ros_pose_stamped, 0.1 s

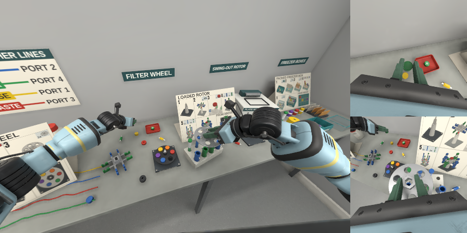R 444 -170 234, 52 50 -69, 69 -73 0, 31. L 690 231 119, 75 -21 -62, -26 -97 1, 24. Base. Camera 102 -5 593, 79 -5 -61, -6 -100 0
right_pose: {position: {x: 0.4436, y: -0.1703, z: 0.2344}, orientation: {x: -0.855, y: -0.341, z: -0.364, w: 0.145}}
right_gripper: {position: 0.0307}
left_pose: {position: {x: 0.6905, y: 0.2310, z: 0.1191}, orientation: {x: 0.893, y: -0.116, z: 0.431, w: 0.061}}
left_gripper: {position: 0.0238}
base: {forward: 0.0000, left: 0.0000, turn_left: 0.000}

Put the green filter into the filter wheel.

right_pose: {position: {x: 0.4436, y: -0.1702, z: 0.2344}, orientation: {x: -0.855, y: -0.340, z: -0.363, w: 0.146}}
right_gripper: {position: 0.0000}
left_pose: {position: {x: 0.6496, y: 0.1901, z: 0.1204}, orientation: {x: 0.886, y: -0.169, z: 0.422, w: 0.086}}
left_gripper: {position: 0.0000}
